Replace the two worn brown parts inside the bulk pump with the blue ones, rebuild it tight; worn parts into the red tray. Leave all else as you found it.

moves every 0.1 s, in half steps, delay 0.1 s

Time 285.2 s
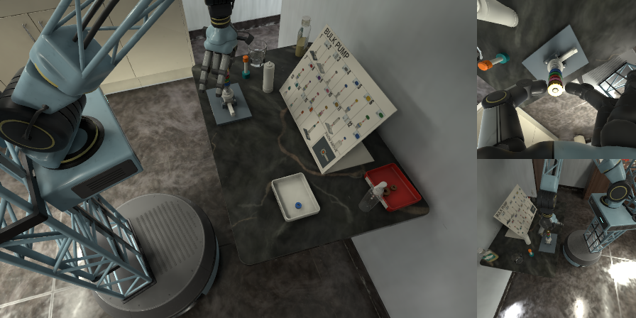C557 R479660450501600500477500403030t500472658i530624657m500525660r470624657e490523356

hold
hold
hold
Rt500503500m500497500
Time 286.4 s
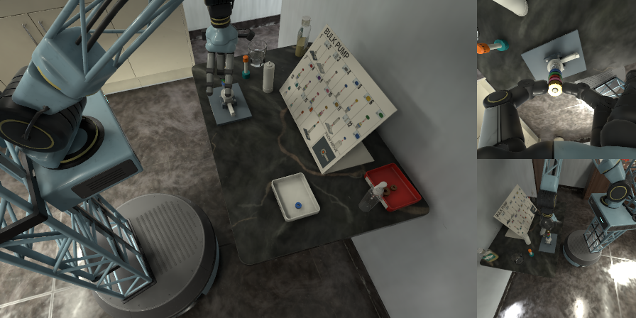C557 R479660450501600500485500401019t500476657i530621660m500518659r470621660e490524356

R500500500500550500500t500518491i500492506m500475485r500492506e485484511
R497498500500576500500t500517492i500492506r500492506
R497498500500586500500i500492505r500492505
R499500502498588499500i500492505r500492505e467466529
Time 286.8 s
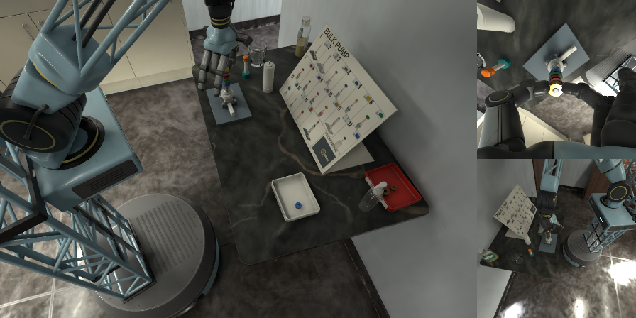C557 R479660449500600500439500421018t500477657i530612667m500518659r470611667e485518360

R499500502500590497500i500492505r500492505
R499500504501592498500i500492504r500492505
R499500504500594500500i500492504r500492505
R500500506500594500500i500493504r500492504e467474532
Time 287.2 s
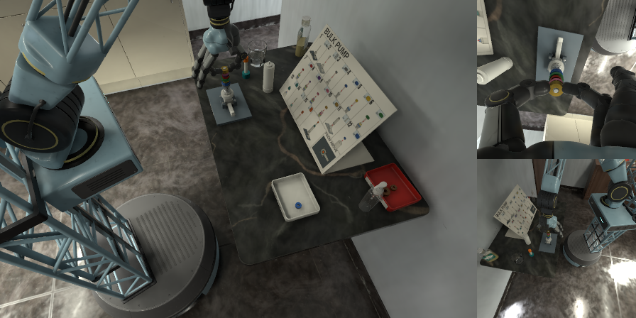C557 R479660449500600500402500479018t500477657i530602672m500519659r470602673e477510367

R500500506498592499500
R500500506500594500500i500496503
R502502507500596500500i500496502r500497501
R503502505498596499500
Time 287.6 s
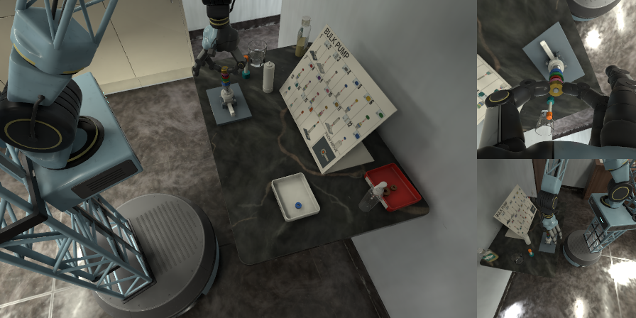C557 R478661449499600500413499549018t500477657i530597676m500519659r470596676e468505374

R505502507498596499500
R505502507501598498500e465484531
R506502505501600498500e467486529
R506502505500602500500
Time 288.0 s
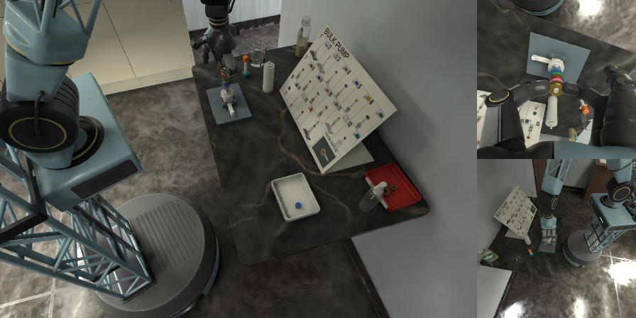C557 R478661450500600500470500595018t500477657i530595676m500518659r470594676e460500381

R506502502499602502500
R506502502500602500500
R507502501500602500500
R507502498500602500500
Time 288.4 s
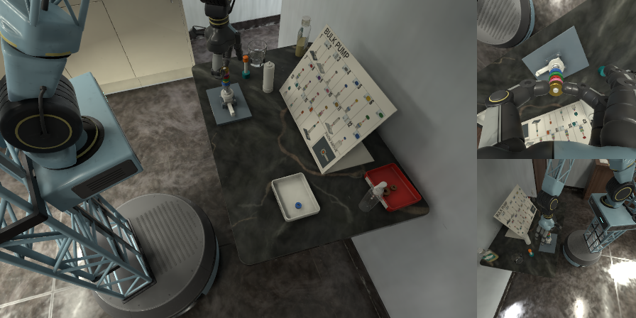C557 R478661450500600501547500589018t500477658i530595676m500518659r470594676e451497388

R507502498500602500500
R505502497499602502500
R505502494500602500500
R504502493500600500500
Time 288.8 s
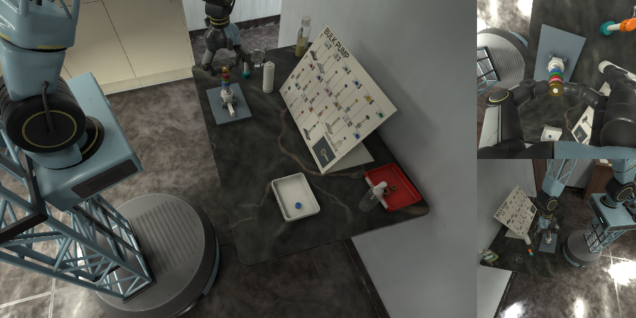C557 R479661450500600501595500530018t500477658i530595676m500518659r470594676e444496395

R504502493500584500500
R501502493500568500500
R501502493500562500500e487500512
R501504493499560502500
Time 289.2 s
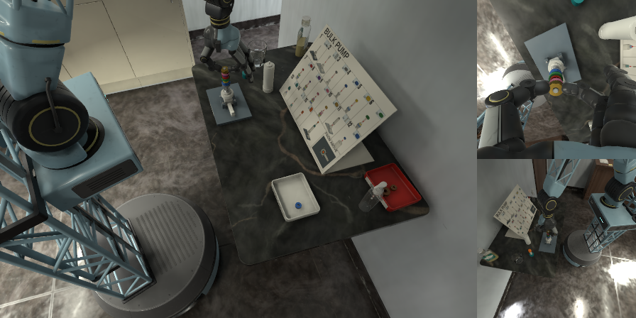C557 R479661450501600501596500473018t500477658i530595676m500518659r470594676e438495399

R499504492499558502500
R498504493500558500500
R498504493500560500500
R498504493500560500500
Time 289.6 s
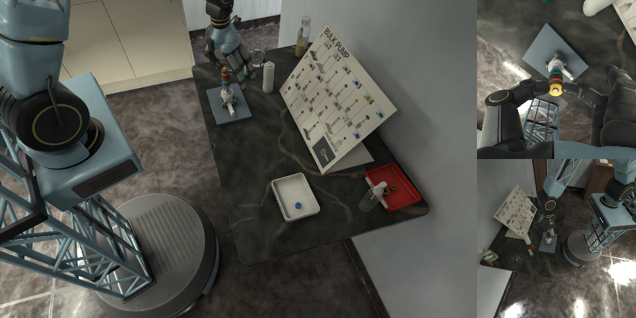C557 R480661450501600501574500433018t500477658i530595676m500518659r470594676e435495403

R495504493499560502500
R495504493499560502500
R495504493500560500500
R494504495500560500500
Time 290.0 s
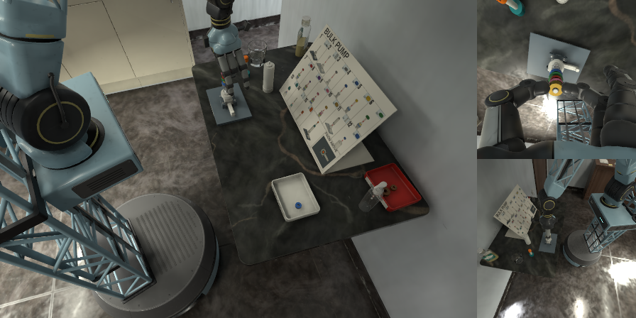C557 R480661449501600500537500407018t500477658i530595676m500518659r470594676e430495406

R495504496499560502500
R494504498499560502500
R494504498500560500500
R494504498500558500500
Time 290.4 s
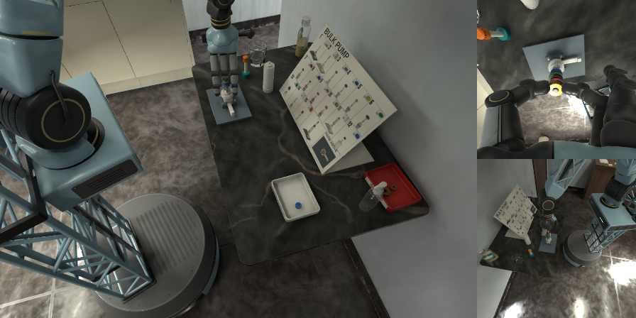C557 R480661449500600500491500400018t500477658i530595676m500518659r470594676e426496411

R493504499500558500500
R494504500500560500500
R494504500499560502500
R494504500499560502500
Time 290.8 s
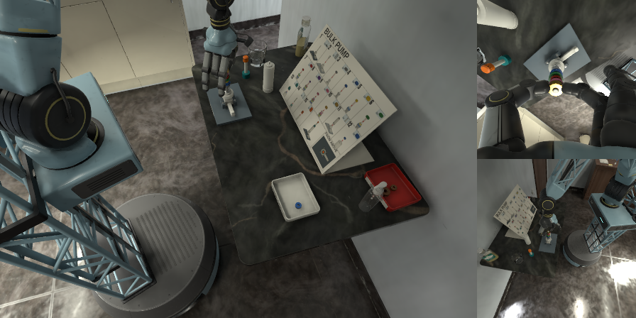C557 R479661448500600500448500415018t500477658i530595676m500518658r470594676e421497415

R496504502500560500500
R495504503500556500500e481508518
R497504503500534500500
R497504503t500516490m500476487
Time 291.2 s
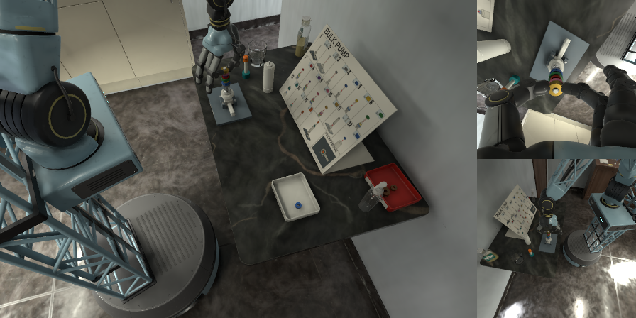C557 R479661448500600500420500440018t500477658i530595676m500518658r470594676e418498417

hold
R497504503497500500500
hold
hold
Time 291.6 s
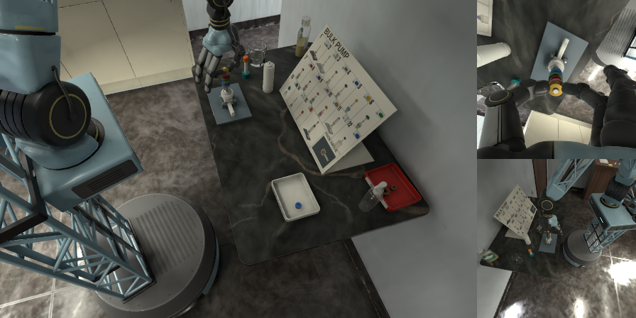C557 R479661448500600499419500441018t500477657i530595676m500518658r470594676e417498418

R500500500500500500500
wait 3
R500500500
hold
hold
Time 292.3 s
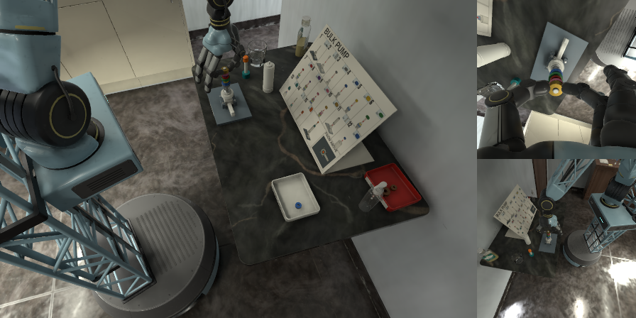C557 R479661448500600499419500441019t500477658i530595676m500519659r470594676e417498418

hold
Rt500516491m500477488
Rt500508496m500488495
Rt500499500m500499500
Rm500499500
Rm500499500
Rt500500499m500500501
Rt500499499m500501500
Rt500496499m500504500
Rt500495499m500505500
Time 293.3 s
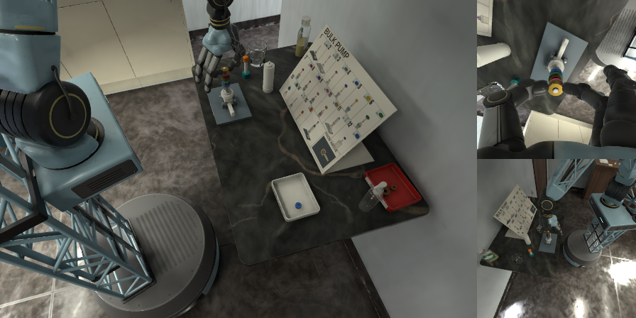C557 R479661448500600499419500441024t500474657i530595676m500521659r470594676e417498418

Rt500496500m500504500
Rt500500501i500510495r500510495
R500500500500476500500i500519489m500501501r500517491
R499502502500438500500i500520488m500501501r500517491
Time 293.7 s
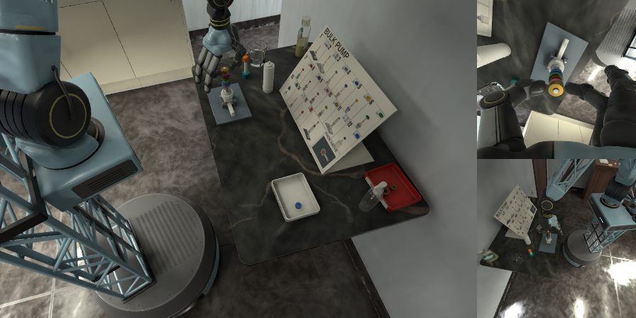C557 R479661448500600499424500435030t500471658i530603672m500525659r470602672e418498418

R499502502501414498500i500519487r500516489
R500500500501404498500i500513491r500514489
R500500500500400500500i500508494r500511491
R500500500500400500500i500504497
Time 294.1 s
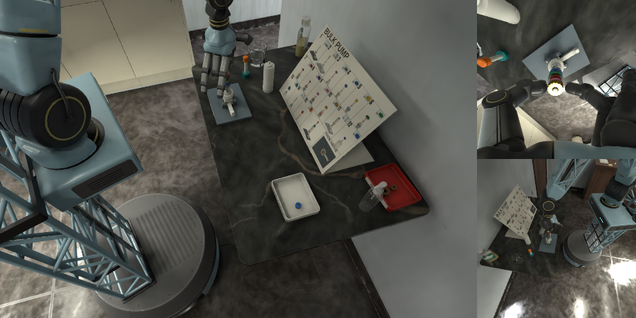C557 R479662449501600500485500401030t500472658i530623658m500525660r470620660e424497412

R503500500500398500500i500501499r500504497
R501498498500398500500i500503498e541494464
R502498501500400500500i500502498
R502500501502400501500
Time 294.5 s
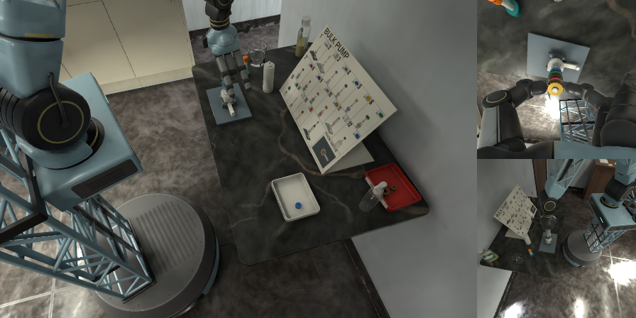C557 R479662449501600500559499419030t500472658i530624658m500525660r470625657e432495405

R500500500502398501500
R500500500500398500500
R500500500500400500500
R500500503500400500500
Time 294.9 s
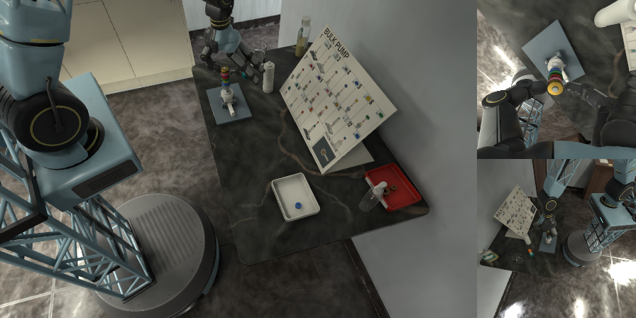C557 R479662449500600500599500485030t500472658i530625657m500525660r470625657e439495399

R502500501500398500500
R500500500500398500500
R499500502499416502500e536506471
R500500500499456502500
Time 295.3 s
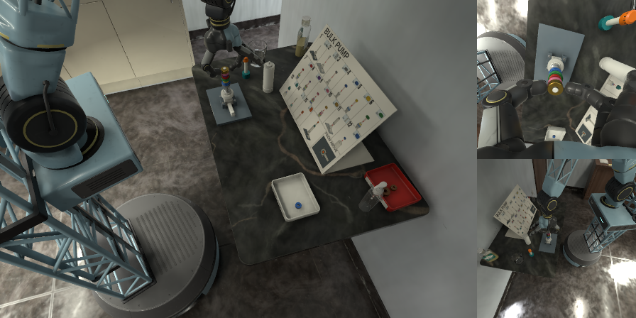C557 R479661450500600500583500555030t500472658i530625657m500525660r470625657e447496393

hold
hold
hold
Rt500503500m500498500
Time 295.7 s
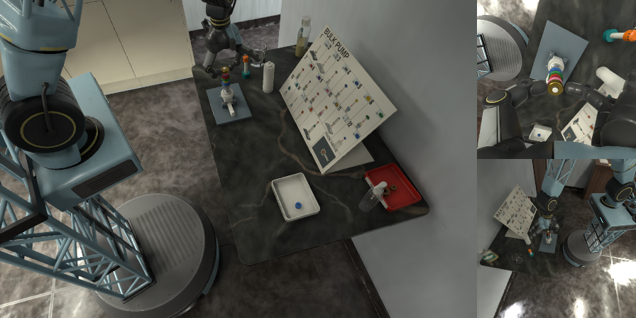C557 R479662450500600500580500560030t500472658i530625657m500525660r470625657e448497392

Rt500505500m500495500
Rt500505500
Rt500499500m500495500
Rm500495500
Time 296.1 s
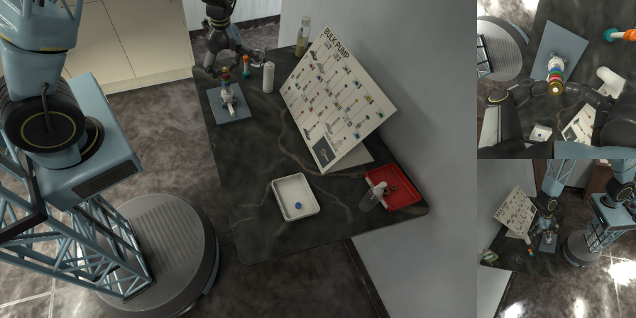C557 R479662450500600500580500559023t500475658i530625657m500521660r470625657e448497392

Rt500500499m500498499
Rt500508496i500496504m500489494r500496504
Rt500515492i500493506m500481488r500493506
R498498499502506501500t500517491i500493506m500476485r500493506
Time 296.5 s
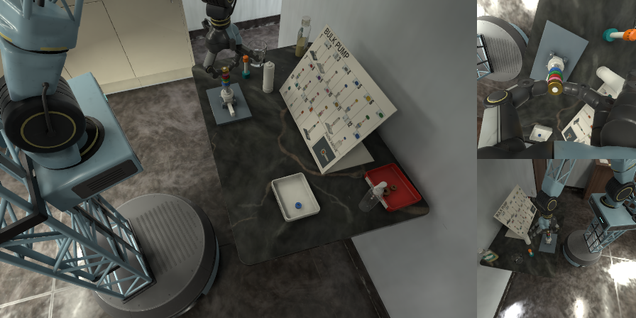C557 R479662450500600500580500559020t500475657i530622660m500518659r470622660e448497392

R500498500502520501500i500492506m500477486r500492506
R500498500500534500500t500517491i500492506m500475485r500492506
R500498500498540499500i500492506r500492506
R500498500501540498500t500517491i500492505r500492505
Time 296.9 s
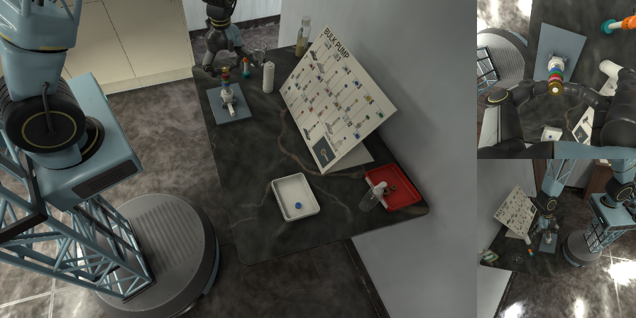C557 R479662450499600500591501541020t500476658i530612667m500519659r470612667e446496394

R500498500501538498500i500492505r500492505
R500498500500538500500i500493504r500492505
R501498498500538500500i500492504r500492505
R501500498500540500500
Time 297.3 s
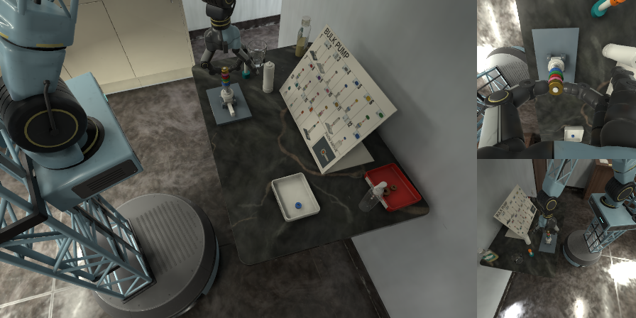C557 R479662450500600501599500513020t500476658i530603672m500519659r470603673e443496396

R501500498500540500500i500494503
R500500500500538500500i500494503
R500500500498538499500
R501500498498538499500
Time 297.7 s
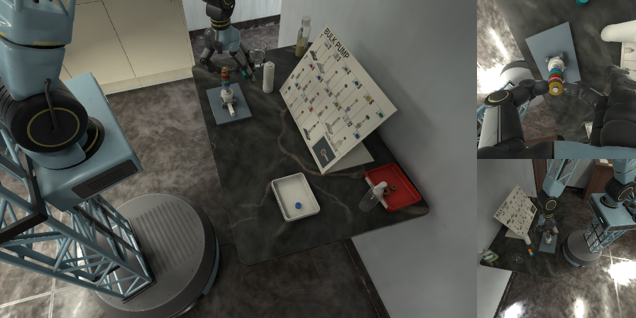C557 R479662449500600500599500483020t500476658i530596676m500519659r470600675e440496399

R501500498500538500500
R501500498500540500500
R501500498500540500500
R500500500500538500500
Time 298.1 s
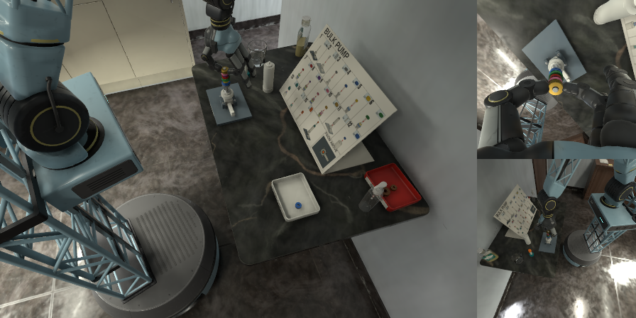C557 R479662449500600500589500455020t500476658i530595676m500519659r470600675e437495401

R501500498500538500500
R501500498500538500500
R501500498500538500500
R501500498498536499500
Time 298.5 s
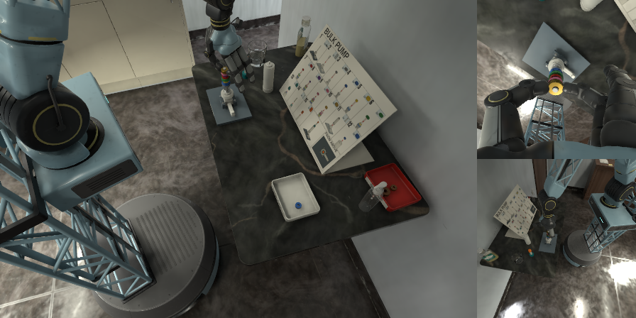C557 R479662449500600501573501431020t500476658i530595676m500519659r470600675e434495403

R501500498498526499500
R501500498500516500500
R501500498500512500500
R501500498500514500500
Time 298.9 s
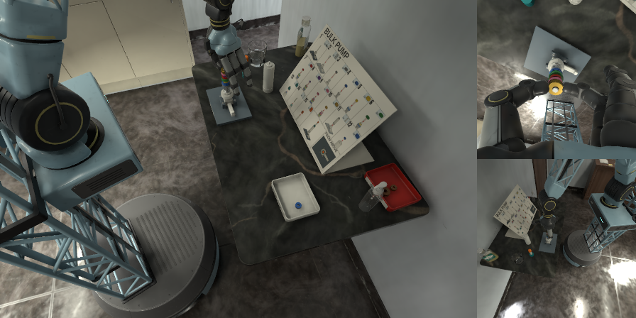C557 R479662449500600500561500420019t500476658i530595676m500519660r470600675e433495405

R501500498500514500500
R501500498500512500500
R501500498500514500500
R501500498500514500500
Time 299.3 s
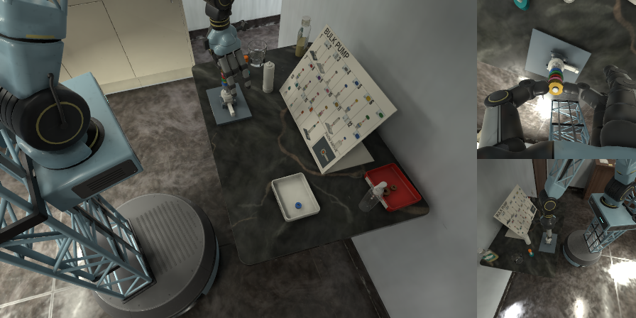C557 R479662449500600500554500416020t500476658i530595676m500519660r470600675e432495405

R500500500500496500500
hold
hold
hold
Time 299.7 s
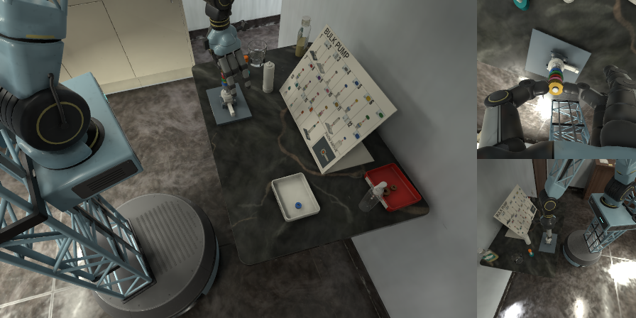C557 R479662449501600500555500417020t500476658i530595676m500519660r470600675e432495405

hold
Rt500511495m500482491
Rt500503499m500495498
Rt500499500m500500501
Rm500501500
Rt500499500m500501500
Rt500499500
Rt500496499m500503499
Rt500493500i500512494m500507499r500510494
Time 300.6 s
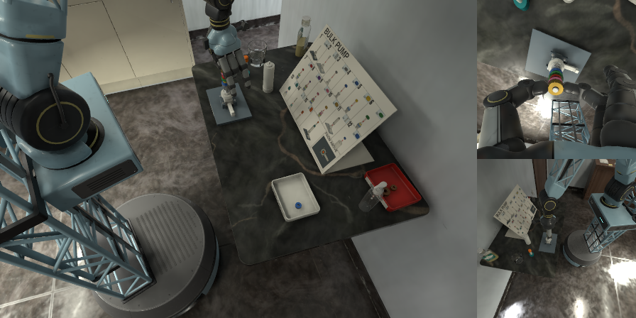C557 R479662449500600500555500417024t500474658i530595676m500521660r470600675e432495405

Rt500494500i500518490m500508500r500517489
Rt500498500i500519489m500505500r500518487
Rt500501500i500515490m500501501r500513491
Rt500502500i500512491r500510492
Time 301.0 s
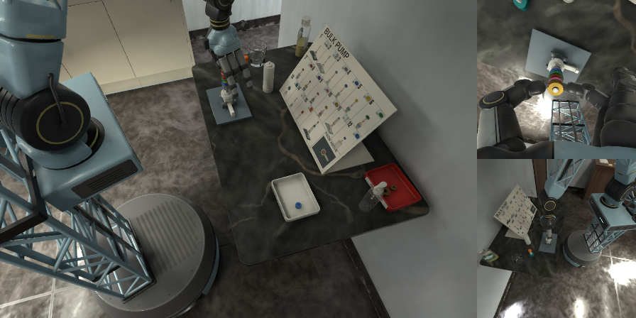C557 R479662449500600500555500417036t500469658i530613667m500528660r470615664e432496405

Rr500507494
Ri500506495
hold
hold
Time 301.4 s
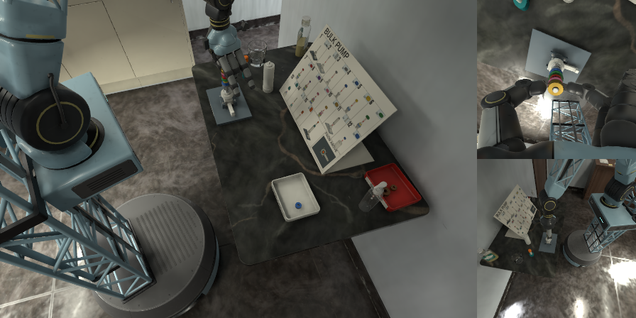C557 R479662449500600500555500417034t500470658i530623659m500527660r470623658e432496405

R500492500r500501499
R500480500499500502500i500501499
R500464500
R502454501500498500500t500498500m500502500
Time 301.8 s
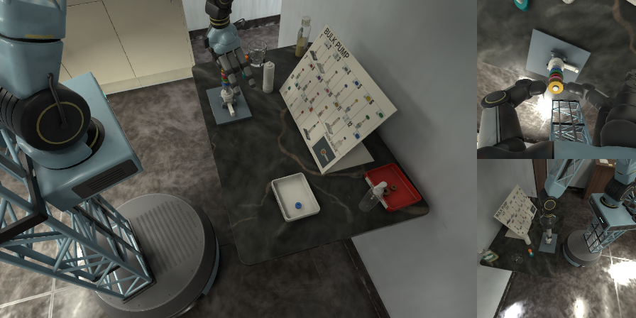C557 R479659449500600500555500416034t500470658i530624657m500527660r470624657e430494403

R509452505500484500500t500495500m500505500
R521460510500464500500t500492501m500508501
R538480520499440502500
R550498525499422502500t500496501
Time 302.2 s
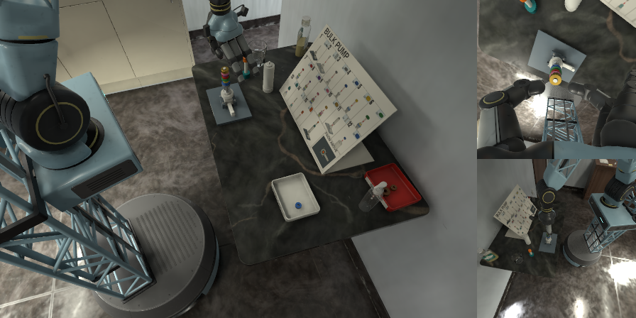C557 R482649451500600500570500429044t500466658i530625657m500533661r470625657e430492399

R557510529500414500500t500498501
R557512529500412500500
R556512530500410500500
R558512531503408500500
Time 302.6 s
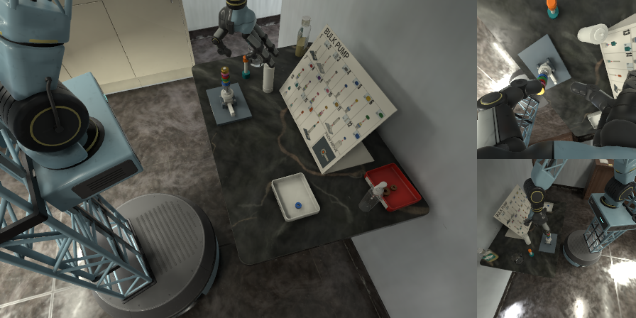C557 R495651457500600499599500487049t500462659i530625657m500535661r470625657e443498400

R559512530503406500500
R560512528500406500500e570536489
R558512531500408500500e570540487
R559512530503410500500
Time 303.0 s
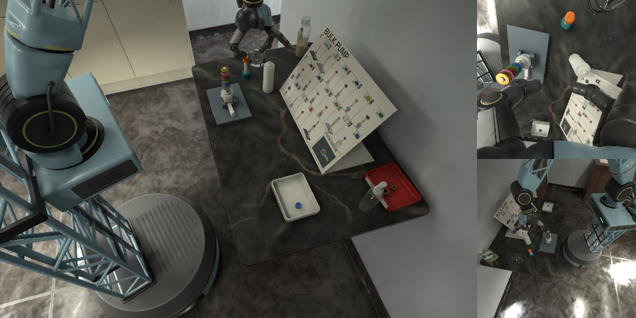C557 R508654464500600499583501556050t500462659i530625657m500535661r470625657e459506398

R553514527503416500500
R547518525501426498500
R531526516501450498500
R515528507501476498500
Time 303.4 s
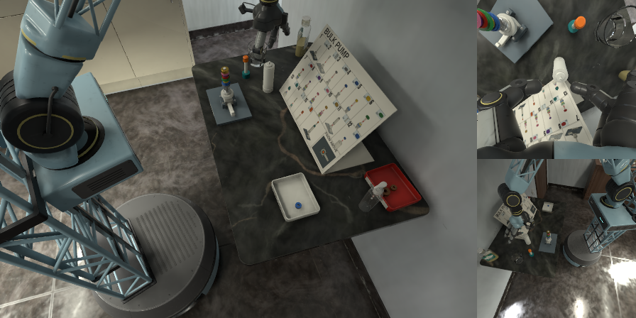C557 R519658470500600499536501593050t500462659i530625657m500535661r470625657e470515396

R506518502500492500500
R502506501500498500500
hold
hold
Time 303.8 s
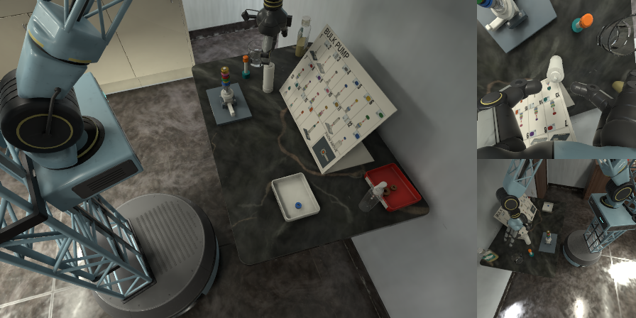C557 R520661470500600499529501596050t500462659i530625657m500535661r470625657e472516397

hold
hold
hold
R500516500
R500534500
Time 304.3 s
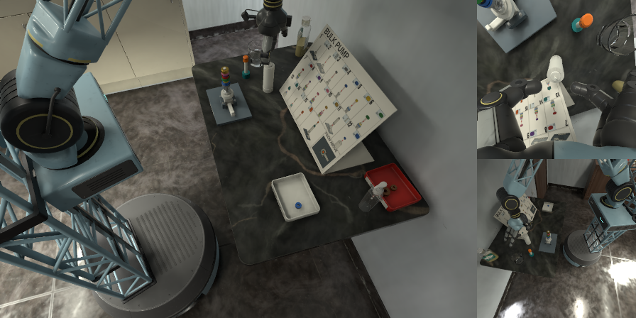C557 R520661470500600500530500595050t500462659i530625657m500535661r470625657e472517397

R501556498
R501564498
R500552500
R499530502
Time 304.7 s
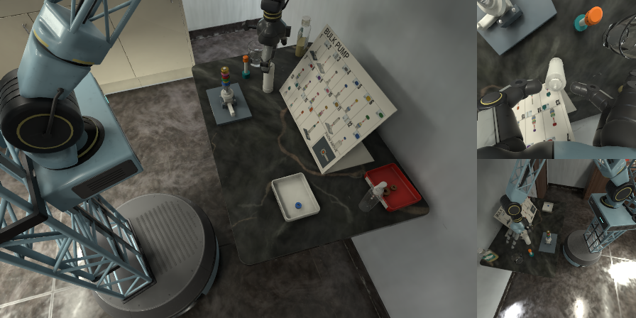C557 R520673470499600499530501595050t500462659i530625657m500535661r470625657e476523401

R498512499
hold
hold
Rt500502499m500499499
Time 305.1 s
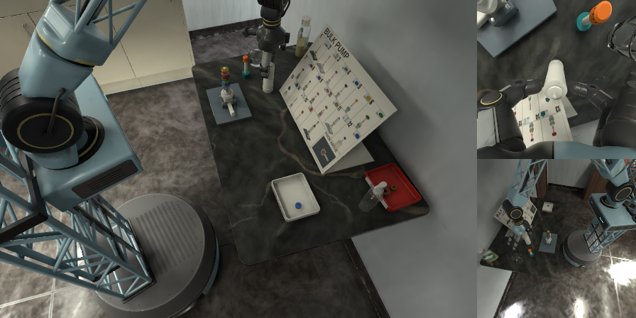C557 R520676470500600500530500595049t500463659i530625657m500535661r470625657e476524402

Rt500505499m500495499
hold
Rt500504499
Rm500495499
Rt500504500m500495500
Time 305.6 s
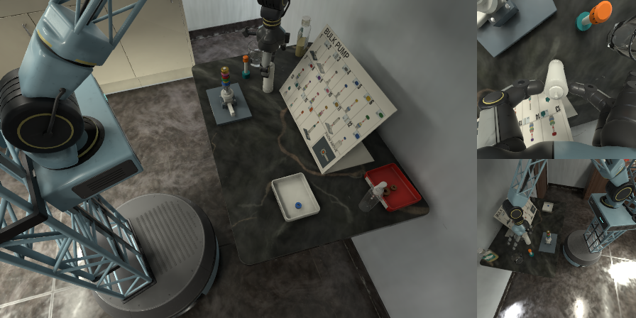C557 R520676470500600500530500595039t500467658i530625657m500529660r470625657e476524402

Rt500506500m500495500
Rt500503499i500499501m500498499r500499501
Rt500504498i500495504m500494497r500495504
R500500500t500505497i500493506m500491495r500493506
Ri500493506r500492506
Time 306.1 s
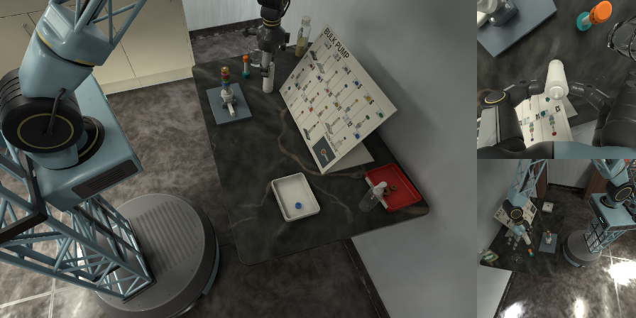C557 R520676470500600500530500595036t500469658i530621660m500529660r470621660e476524402

Rt500505498i500492506m500490497r500492506
Ri500492506m500491497r500492506
Ri500492506r500492505
Ri500492505r500492505
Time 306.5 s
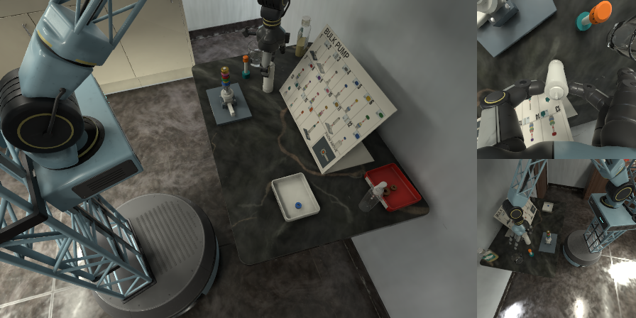C557 R520676470500600500530500595036t500469658i530612667m500528660r470611667e476524402

R500496500i500492505r500492505
R500484500r500492504
R498466499500496500500i500494504r500493504
R490442494500476500500i500495503r500493504
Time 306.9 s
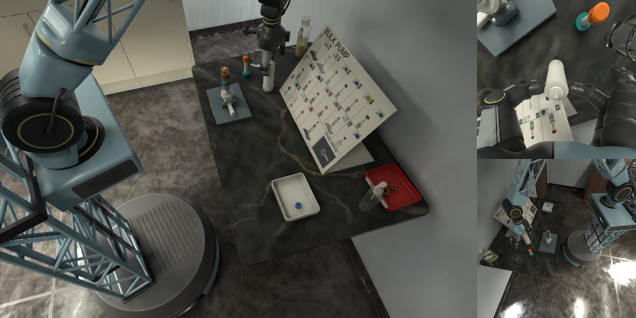C557 R520672470500600500529500596036t500469658i530604672m500528660r470602672e475522400

R478424489500452500500
R469424484500430500500i500499500r500494503
R463434479500414500500
R460438479499406502500i500499500e498468435
